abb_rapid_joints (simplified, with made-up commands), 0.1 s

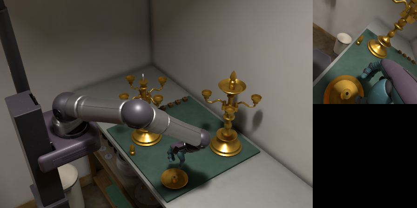R joints 65 74 42 81 -18 66 -116, 426 -209 113, -11 0 -99, -3 100 1, 41, tips 15 19 124, 23 75 125, 6 75 125, -10 40 66, -22 39 60. Torso joints 893. Base. Camera -223 -1135 1258, 42 69 -59, 84 -53 -3
MoveAbsJ [65.1,73.7,42.3,80.7,-18.0,65.8,-116.1], v10, fine, tool0;
g_MoveTo 41.3;
Set_thumb [15.1,18.6,124.1];
Set_index [23.3,74.8,125.4];
Set_middle [6.4,74.9,125.3];
Set_ring [-9.9,40.3,66.0];
Set_little [-21.7,39.0,59.9];
Set_torso [892.6];
Set_base [0.0,0.0,0.0];

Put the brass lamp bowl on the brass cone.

MoveAbsJ [64.3,77.9,40.4,78.0,-20.8,65.3,-120.4], v300, fine, tool0;
g_MoveTo 41.4;
Set_thumb [15.5,18.7,124.0];
Set_index [23.3,74.3,125.0];
Set_middle [6.4,75.1,125.4];
Set_ring [-10.0,40.0,65.8];
Set_little [-21.2,38.8,59.3];
Set_base [0.0,0.1,0.0];
